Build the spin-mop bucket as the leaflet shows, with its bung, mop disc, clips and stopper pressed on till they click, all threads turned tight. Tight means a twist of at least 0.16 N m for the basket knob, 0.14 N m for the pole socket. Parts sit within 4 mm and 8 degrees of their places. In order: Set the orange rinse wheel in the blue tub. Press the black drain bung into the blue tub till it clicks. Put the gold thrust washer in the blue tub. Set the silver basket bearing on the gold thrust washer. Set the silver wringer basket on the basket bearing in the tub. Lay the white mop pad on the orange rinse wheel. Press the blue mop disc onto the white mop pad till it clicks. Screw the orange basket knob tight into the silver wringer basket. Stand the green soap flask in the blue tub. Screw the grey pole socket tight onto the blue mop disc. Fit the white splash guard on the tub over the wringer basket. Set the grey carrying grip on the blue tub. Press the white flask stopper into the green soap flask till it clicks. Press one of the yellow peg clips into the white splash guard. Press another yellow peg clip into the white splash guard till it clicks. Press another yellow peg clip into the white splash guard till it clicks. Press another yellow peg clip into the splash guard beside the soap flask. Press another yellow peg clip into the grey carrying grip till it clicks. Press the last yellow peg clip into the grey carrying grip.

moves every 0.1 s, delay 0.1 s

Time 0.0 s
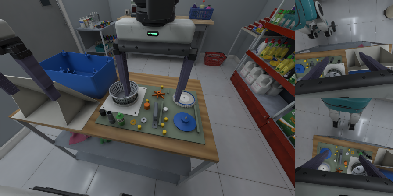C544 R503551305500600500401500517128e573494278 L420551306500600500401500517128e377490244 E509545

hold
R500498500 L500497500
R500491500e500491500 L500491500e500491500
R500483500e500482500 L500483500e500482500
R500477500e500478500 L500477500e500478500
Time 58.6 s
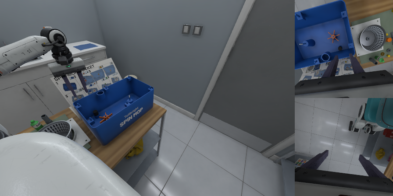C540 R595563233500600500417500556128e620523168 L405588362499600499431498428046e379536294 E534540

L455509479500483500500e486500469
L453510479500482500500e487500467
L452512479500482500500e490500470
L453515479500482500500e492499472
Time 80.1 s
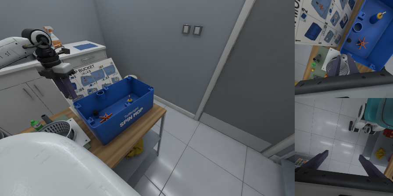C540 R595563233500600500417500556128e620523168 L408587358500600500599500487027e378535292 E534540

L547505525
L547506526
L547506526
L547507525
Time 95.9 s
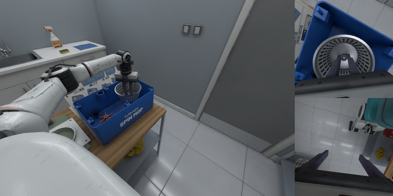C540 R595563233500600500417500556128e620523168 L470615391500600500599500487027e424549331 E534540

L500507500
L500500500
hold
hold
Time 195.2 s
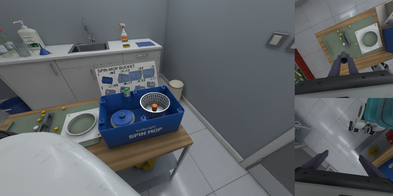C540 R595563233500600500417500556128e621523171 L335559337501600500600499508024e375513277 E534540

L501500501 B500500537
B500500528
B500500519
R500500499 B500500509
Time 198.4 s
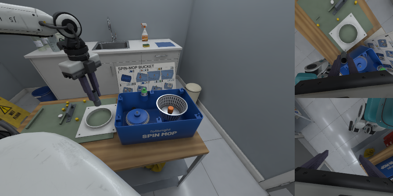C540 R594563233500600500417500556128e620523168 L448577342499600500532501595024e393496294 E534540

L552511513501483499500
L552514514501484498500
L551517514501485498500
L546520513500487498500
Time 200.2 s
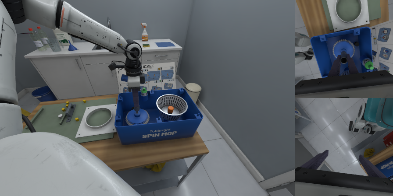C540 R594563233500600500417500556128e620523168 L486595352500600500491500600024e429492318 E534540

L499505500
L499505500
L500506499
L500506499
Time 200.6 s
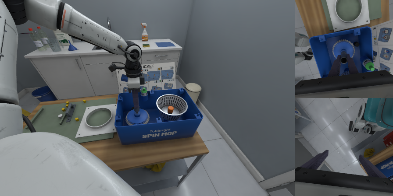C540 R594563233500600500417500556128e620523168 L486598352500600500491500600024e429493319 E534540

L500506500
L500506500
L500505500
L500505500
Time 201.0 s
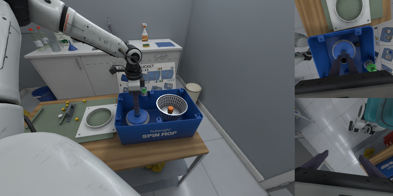C540 R594563233500600500417500556128e620523168 L486600352500600500491500600024e430494320 E534540

L500505500
hold
L500500500
hold
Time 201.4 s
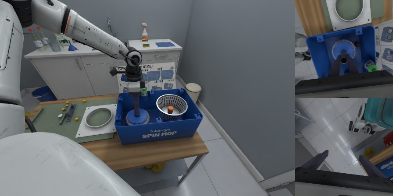C540 R594563233500600500417500556128e620523168 L486601352500600500491500600024e431494320 E534540

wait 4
L500503500500507500500
L500505500500518500500
L500506500500532499500
L499506500500544499500
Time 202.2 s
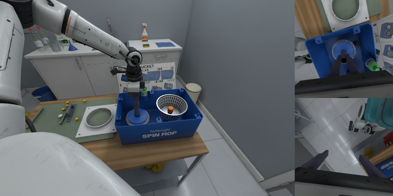C540 R594563233500600500417500556128e620523169 L486601352500600500510500599024e429496321 E534540

L500506500500550500500
L500506500500551500500e490516506
L500506500500551499500
L499506501499551499500
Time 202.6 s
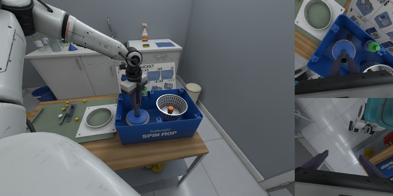C540 R594563233500600500417500556128e620523169 L486601352500600500581500559024e425501323 E534540

L500506501500551499500
L500506500500551500500
L500505500500551500500e493512504
L499505500500551499500
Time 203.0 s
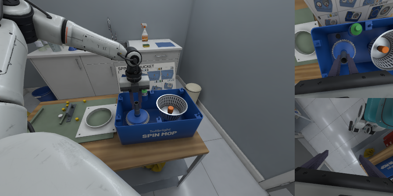C540 R594563233500600500417500556128e620523169 L486601352500600500599500485024e423505324 E534540

L499505500500551499500
L500505500500551500500
L500505501500551500500
L500505501500551499500e495510502
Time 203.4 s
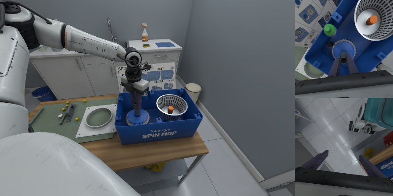C540 R594563233500600500417500556128e620523169 L486601352500600500561500420024e421508325 E534540

L500505500500551499500e495511502
L500505500500552500500e496509502
L500505500500552500500e497507502
L500505500500551499500e500500500
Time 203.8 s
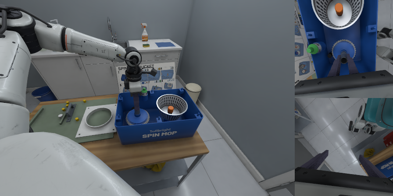C540 R594563233500600500417500556128e620523169 L486601352500600500497500400024e420511326 E534540

L500505500500551499500
L500505500500551500500
L500505500500551500500
L500505500500551500500e500499500
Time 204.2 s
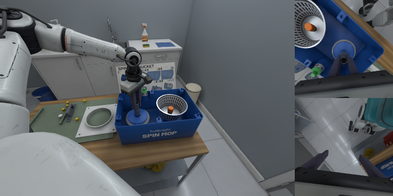C540 R594563233500600500417500556128e620523169 L486601352500600500422500438024e420510326 E534540

L500505500500551499500
L500505500500551500500
L500505500500551500500
L499505500500551500500e500498499
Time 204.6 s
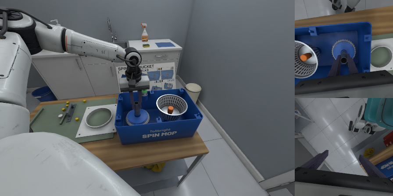C540 R594563233500600500417500556128e620523169 L486602352500600500400500501024e420511326 E534540

L499505500500551499500
L500504500500549500500
L500502500500538500500
L500500500500524500500
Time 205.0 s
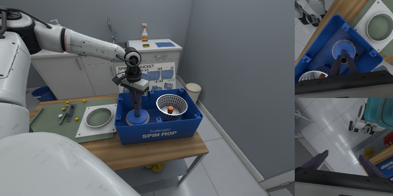C540 R594563233500600500417500556128e620523169 L486601352500600500426500567024e420510325 E534540

L499500500500512500500
hold
hold
hold
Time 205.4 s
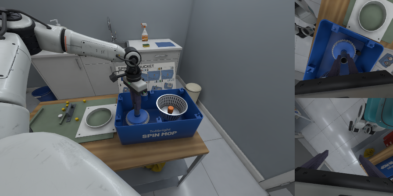C540 R594563233500600500417500556128e620523168 L486601351501600500438500578024e419511325 E534540

L500500500500500500513
hold
hold
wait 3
L500500501500496500500
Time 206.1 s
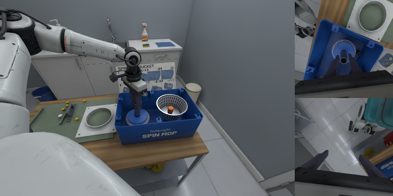C540 R594563233500600500417500556128e620523168 L486601351501600500438500578037e419511325 E534540

L500500501500488500500
L501500500500476500500
L501500500500461500500e502497500
L500500500500452500500
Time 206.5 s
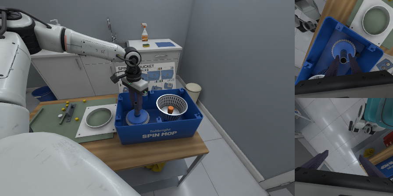C540 R594563233500600500417500556128e620523168 L486601352500600500413500550037e420510325 E534540

L500500500500449500500
L500500500500448500500
L500500500500448500500
L500500500499448499500e502495498
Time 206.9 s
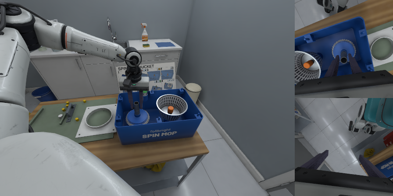C540 R594563233500600500417500556128e620523168 L486602352500600501401500483037e422506324 E534540

L500500500499448500500
L500500500500448500500
L500500500500449500500e503493498
L500500499500449500500
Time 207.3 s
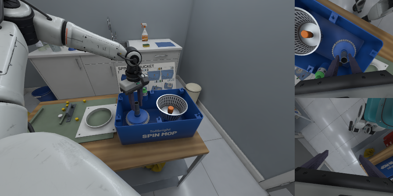C540 R594563233500600500417500556128e620523168 L486601352500600500443500418037e423503323 E534540

L500500500500448500500
L500500500500448500500
L500500500500449500500
L500500500500449500500e502498499
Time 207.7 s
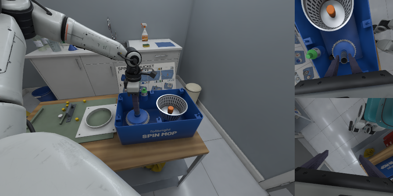C540 R594563233500600500417500556128e620523168 L486602352500600500519500402037e427498322 E534540

L500500500500448500500
L499501500500448500500e498501500
L500500500500448500500e498502501
L500500500500448500500e498502501
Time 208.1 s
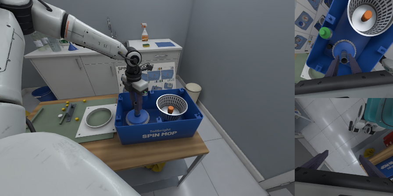C540 R594563233500600500417500556128e620523168 L486601352500600500583500444037e426499322 E534540

L500500500500449500500
L500500500500449500500e500500500
L500500500500448500500e499501500
L500500500499448500500e498502500
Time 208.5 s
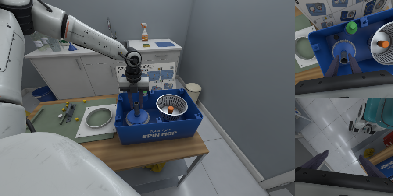C540 R594563233500600500417500556128e620523168 L486601352500600500598499520037e426499322 E534540

L500500500500448500500e500499500
L500500500500448500500e501498499
L500500500500449500500e501498499
L500500500499449500500
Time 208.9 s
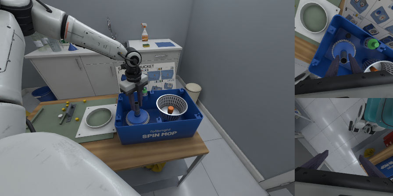C540 R594563233500600500417500556128e620523168 L486601352501600500546499589037e427498322 E534540

L500500500499448500500
L500500500500460500500e507492497
L500500500500481500500
hold
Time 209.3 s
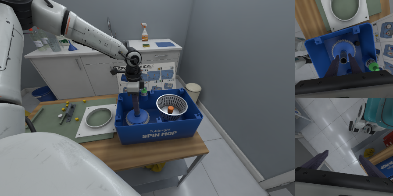C540 R594563233500600500417500556128e620523169 L486601352501600500492500600037e429495321 E534540

hold
hold
L500500500500501500483
L500500500
hold
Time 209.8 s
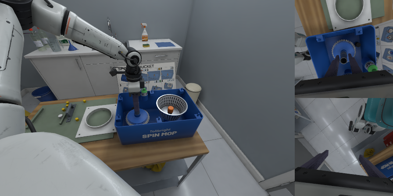C540 R594563233500600500417500556128e620523168 L486602352501600500491500600033e429495321 E534540

hold
hold
L500500500500500500493
L500501500500504500504
L500504500500511500500
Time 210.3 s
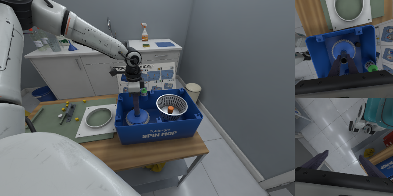C540 R594563233500600500417500556128e620523168 L486602352501600500492500600024e429495321 E534540

L500505500500524500500
L500505500500539500500
L500505500500548500500
L500505500500550500500e489515505
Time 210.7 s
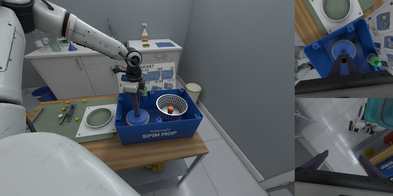C540 R594563233500600500417500556128e620523169 L486602352500600500545500589024e427498322 E534540

L499505500500551499500
L499505500500551499500
L499505500500551500500
L500505500500551500500
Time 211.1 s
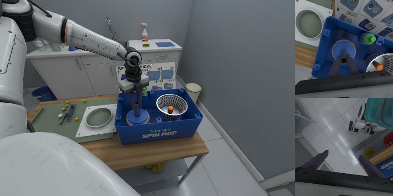C540 R594563233500600500417500556128e620523169 L486602352501600500591499542024e424503324 E534540

L499505500500551500500
L499505500500552500500e493513504
L499505500500552500500
L499505500500551499500
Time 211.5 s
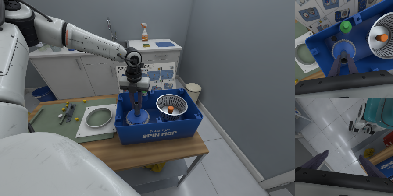C540 R594563233500600500417500556128e620523169 L486602352500600500594500466024e422507325 E534540

L499505500500551499500
L499505500500551500500
L500505500500551500500e497508502
L499505500500551500500e495510502
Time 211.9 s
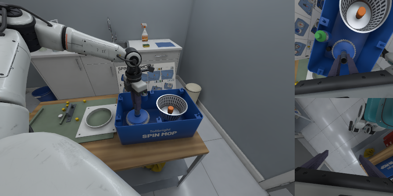C540 R594563233500600500417500556128e620523169 L486602352500600500543500410024e420510326 E534540

L499505500500551499500e498503500
L499505500500551499500e500500500
L500505500500551500500
L500505500500551500500
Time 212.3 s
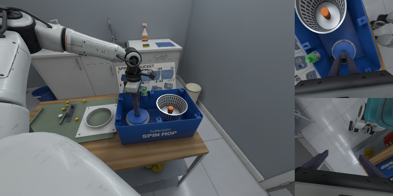C540 R594563233500600500417500556128e620523169 L486602352500600500468500405024e420510326 E534540

L500505500500551500500e500501500
L499504500500552499500e500499499
L499504500500552499500e498502500
L500504500500551500500e498506502
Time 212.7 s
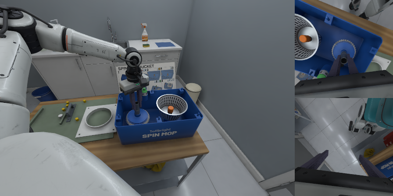C540 R594563233500600500417500556128e620523169 L486602352501600500410501456024e420510325 E534540

L500504500500551500500e501501501
L499504500500551500500e501499500
L499504500500551500500
L499504500500551500500
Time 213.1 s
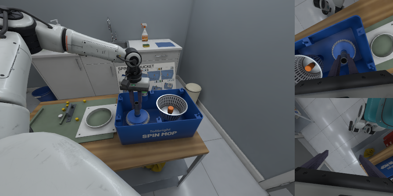C540 R594563233500600500417500556128e620523169 L486602352500600501408500540024e420510326 E534540

L499503500500544500500
L500501500500531500500
L500500500500517500500
L500500500500507500500
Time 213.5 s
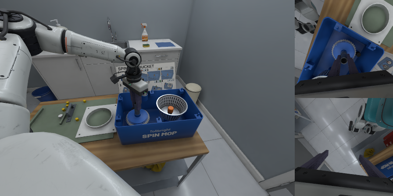C540 R594563233500600500417500556128e620523168 L486602352501600500436500577024e419511326 E534540

hold
hold
L500499500500500500513
hold
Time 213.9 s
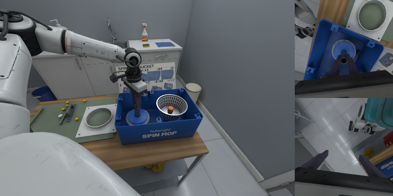C540 R594563233500600500417500556128e620523168 L486602352501600500439500579024e419511326 E534540

hold
L500500500
L500501501500499500500
L500501501500492500500
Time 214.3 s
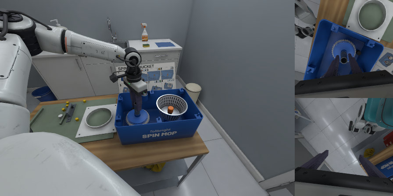C540 R594563233500600500417500556128e620523168 L486602352501600500438500579037e419511326 E534540

L500500500500483500500
L500499499500468500500
L500500499499455500500e501497499
L500500500499450500500
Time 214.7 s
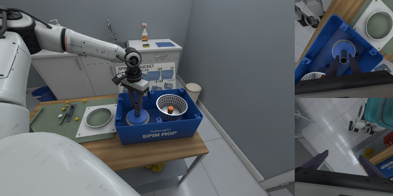C540 R594563233500600500417500556128e620523168 L486602352501600500410500543037e420510325 E534540

L500500501500448500500
L500500500500448500500
L500500499500448500500e502495499
L500500500500448500500
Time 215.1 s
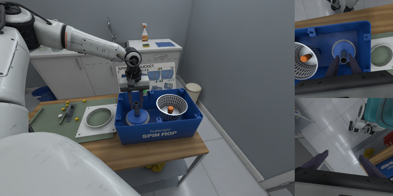C540 R594563233500600500417500556128e620523169 L486602352500600500410500456037e421507325 E534540

L499501500499449500500
L500500500500449500500
L501500500500448500500
L500500500500448500500
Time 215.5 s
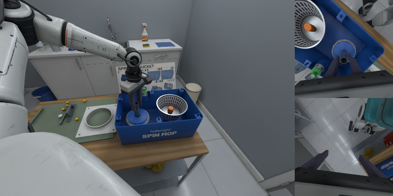C540 R594563233500600500417500556128e620523168 L486602352500600500459500409037e424503324 E534540

L500500500500448500500e504493497
L500500500500449500500
L500500500500449500500
L500499500500448500500e505491497
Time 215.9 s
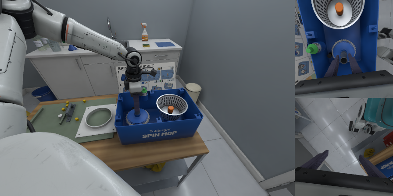C540 R594563233500600500417500556128e620523168 L486602352500600500536500407037e427499322 E534540

L500500500500448500500e500498499
L500501500500448500500e500499500
L500501500500449500500e499500500
L500500500500449500500e500499500
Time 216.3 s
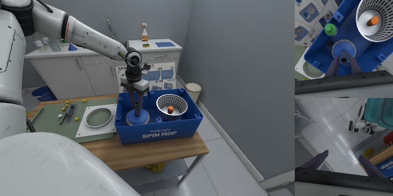C540 R594563233500600500417500556128e620523168 L486602352500600500592500461037e427498322 E534540

L500500500500448500500e499501500
L500499500500448500500e500499499
L500500500500448500500e500500500
L500500500500448500500e501499500
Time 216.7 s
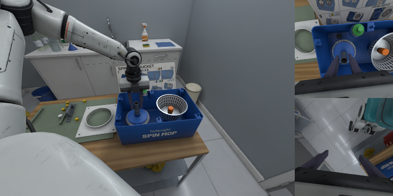C540 R594563233500600500417500556128e620523168 L486602352501600500592499538037e427498322 E534540

L500500500499449500500e500500500
L500500500500449500500e501500500
L500500500500448500500e499501500
L500500500500448500500
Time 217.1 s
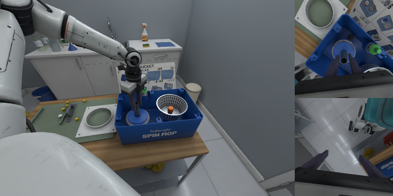C540 R594563233500600500417500556128e620523168 L486602352501600500538499593037e427498322 E534540

L500500500500452500500e507492497
L500500500500470500500
hold
hold
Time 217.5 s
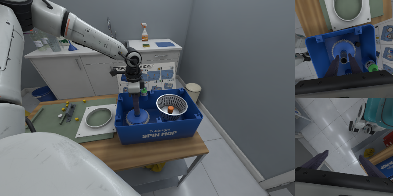C540 R594563233500600500417500556128e620523169 L486602352501600501492500600037e429496321 E534540

hold
R500500500500500500460 L500500500500500500483
R500500500500500500460
R500500500500500500460
hold
R500500500500500500460
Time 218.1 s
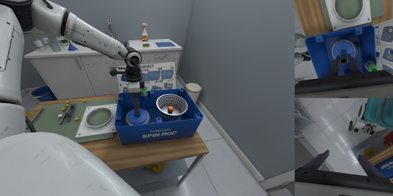C540 R594563233500600500417500556089e620523169 L486602352501600500492500600025e429496321 E534540

R500500500500500500460
R500500500500500500460 L500500500500500500493
R500500500500500500460 L500500500500500500504
R500500500500500500461
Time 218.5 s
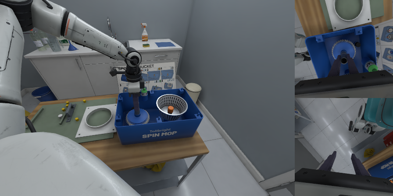C540 R594563233500600500417500556040e620523169 L486602352501600500492500600024e429496321 E534540

hold
hold
hold
R498501502500499500500 L500501500500504500500
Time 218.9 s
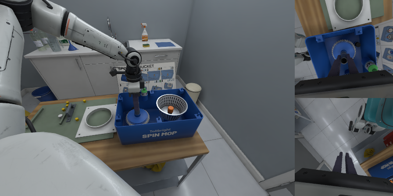C540 R594563233500600500417500556012e620523169 L486602352501600500492500600024e429496321 E534540

R495502506501498499500 L500504500500512500500
R489503512502496499500 L500506500500524500500
R481505520503493498500 L500506500500539500500
R473508529504490497500 L500506500499548500500
